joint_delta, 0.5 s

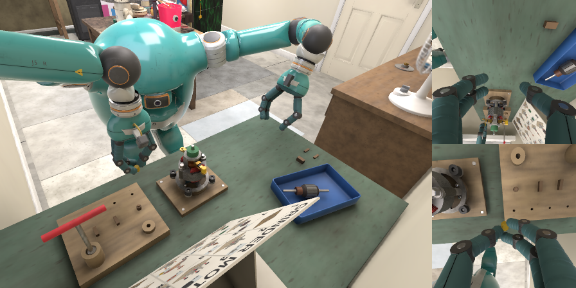R joints 152 78 -102 123 115 -82 156, 423 -178 107, 1 -3 -100, 8 -100 3, 0, tips 0 -9 144, 12 12 147, -12 2 144. L joints 111 96 -59 114 -58 79 54, 467 222 131, 5 -42 -91, 99 12 0, 49, tips 0 34 146, 12 -33 147, -12 -33 147. Torso joints 315. Base. Camera 854 -263 526, -62 45 -65, 54 84 7

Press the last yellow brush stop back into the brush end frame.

R562329537425587511597500t500508497i500488495m500499499 L501500501500500501500501t500500500i500499500m500500500 B500500500
